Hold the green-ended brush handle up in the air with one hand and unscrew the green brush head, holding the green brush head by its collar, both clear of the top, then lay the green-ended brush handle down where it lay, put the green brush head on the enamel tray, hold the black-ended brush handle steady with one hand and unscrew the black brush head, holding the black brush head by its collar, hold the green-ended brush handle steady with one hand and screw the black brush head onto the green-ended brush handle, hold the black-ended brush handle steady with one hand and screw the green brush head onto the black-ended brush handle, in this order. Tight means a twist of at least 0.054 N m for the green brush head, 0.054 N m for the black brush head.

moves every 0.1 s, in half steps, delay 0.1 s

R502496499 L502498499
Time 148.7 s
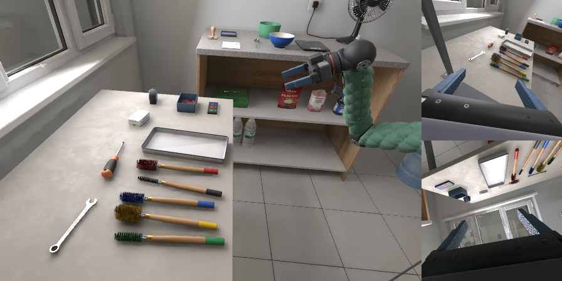C536 R565572431412545513482495402110e683643464 L466590263473539588596502528110e566647166

L503498500
L503498508499500498500
L506500518498500494500
L508502531497500490500
R503498498 L510504544495498486500
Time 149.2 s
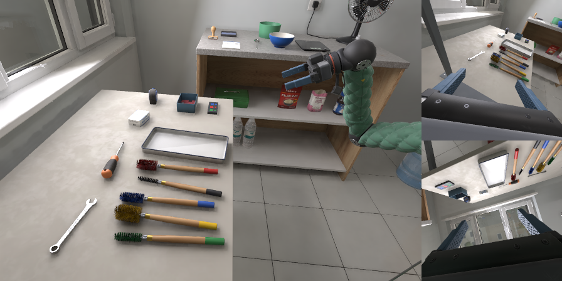C536 R565571431412545513482495402110e683643464 L466591265474540588596501528110e565647167

L513506558491496482500
L517510567489496478500e466478525
L521512576488494477500e462472526
L525514581485492476500e458468531
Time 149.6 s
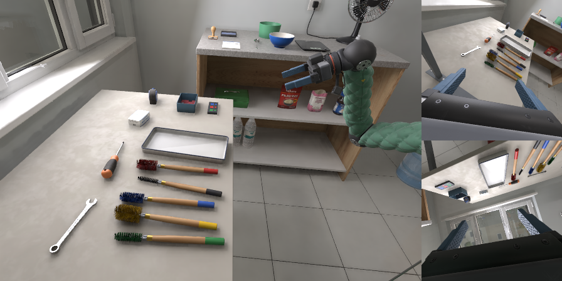C536 R565572431412545513482495402110e683643464 L469593277478548585595490530110e560644171

L530514587483490473500e455466536
L533516592480488473500e451460541
L535520591478484474500e451456541
L538522589477480475500e451452541
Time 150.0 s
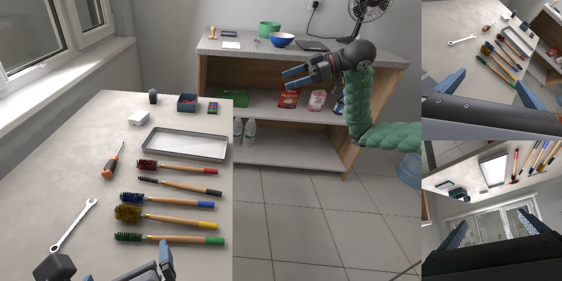C536 R565572431412545513482495402110e683643464 L474597295483562577589476539110e551637177

L541524582476476478500e452448543
L542526581475472479500e452444546
L541526572474468485500e453440544
L539528566473466487500e455436543
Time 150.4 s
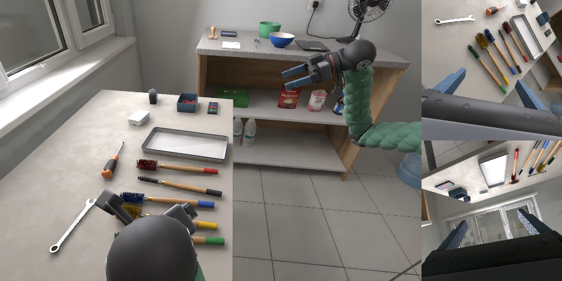C536 R565572431412545513482495402110e683643464 L482602313483577562576470558110e541626185

L535528554476464491500e459436542
L532528546476462495500e462438543
L529526536480462500500e466436538
L526524528482462503500e469436538
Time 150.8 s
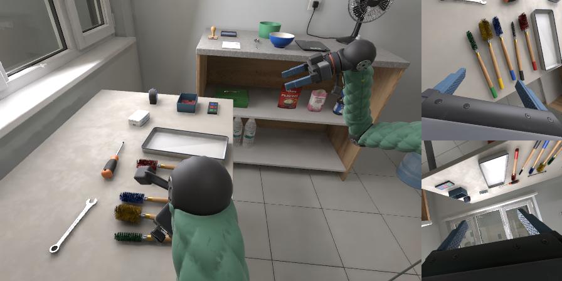C536 R565572431412545513482495402110e683643464 L489609326475588541556478580110e532612193

L520522520484462505500e472436536
L515522514486462508500e476440535
R500496497 L512518506488464511500e479442533
L510514503491468512500e483448527
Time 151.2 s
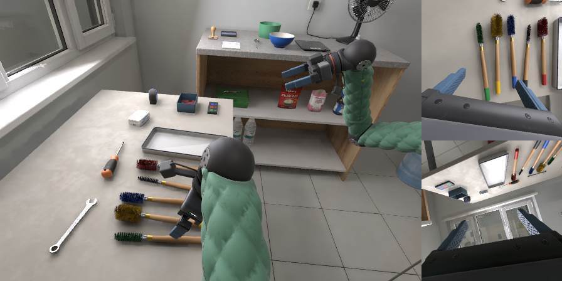C536 R565572431412545513482495402110e683643464 L492615331463591521532490594110e526598199

L507512500492472513500e486456528
L505508496494476512500e488458521
L502506493496480511500e491468519
L501504494497482510500e493474518
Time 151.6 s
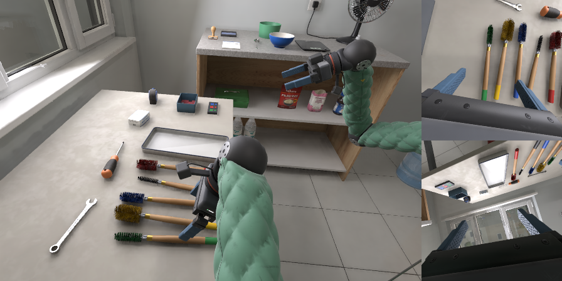C536 R565572431412545513482495402110e683642464 L494618332452588507512498599110e523588203

L502502496498488507500
L502500496499492506500e497492512
hold
L500498497
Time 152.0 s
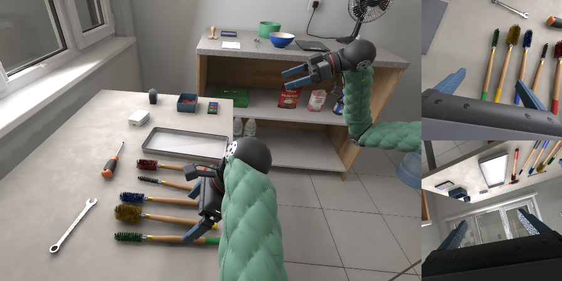C536 R565572431412545513483495402110e683642464 L494619331447585501502500600110e522584205

hold
hold
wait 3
L502494496
hold
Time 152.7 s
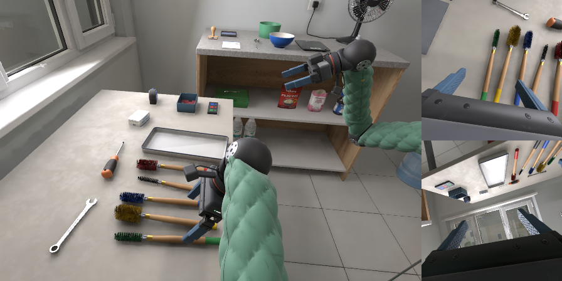C536 R565572431412545513483495402110e683642464 L494619331447585501502500600110e522583205

L502494496
hold
hold
L499504498500500500460
L496512498500500500460
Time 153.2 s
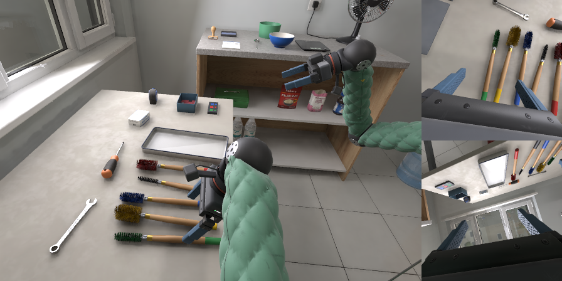C536 R565572431412545513483495402110e683642464 L494619331447585501502500600110e522583205

L490518497500500500460
L488522497500500500460
L485528496500502500470
L483530497
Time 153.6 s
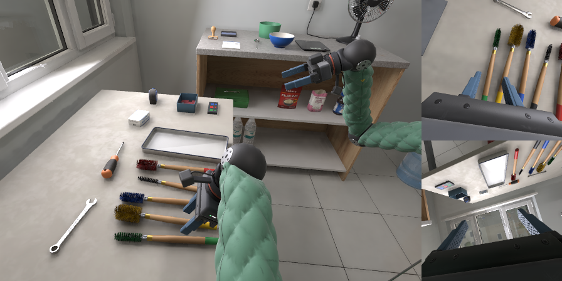C536 R565572431412545513483495402110e683642464 L491624331447585500502500600038e523585204

L483532497
L486532498e501514502
L488534497
L490534497
